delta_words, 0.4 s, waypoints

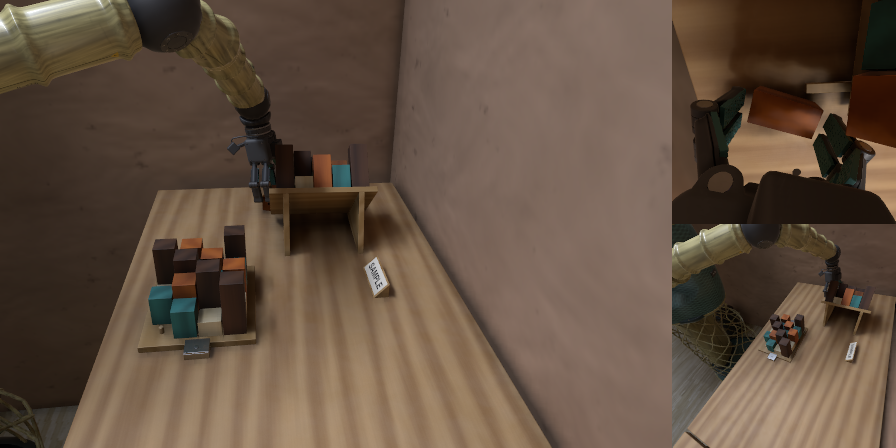R -150 552 1220, 17 99 -3, -22 1 -97, 94. Base. Camera 591, 1 47 88, 100 -3 0

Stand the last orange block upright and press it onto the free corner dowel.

R right 1 down 10 near 1 tipaway 0
